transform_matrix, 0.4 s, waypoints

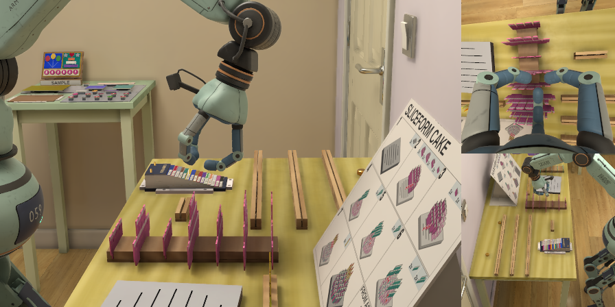R 428 -219 147, -41 -8 -91, 50 82 -29, 24, tips 0 -20 133, 17 10 133, -17 10 133. Base. Camera 543 -1264 463, -5 96 -27, 100 5 -2
matrix: -0.764 0.498 -0.411 0.428 0.573 0.816 -0.076 -0.219 0.298 -0.293 -0.909 0.147; gripper: 0.024; thumb: 0.000 -0.020 0.133; index: 0.017 0.010 0.133; middle: -0.017 0.010 0.133
base: 0.000 0.000 0.000

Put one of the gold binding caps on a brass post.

matrix: -0.911 0.294 -0.288 0.504 0.370 0.892 -0.260 -0.184 0.181 -0.344 -0.921 0.182; thumb: 0.000 -0.021 0.133
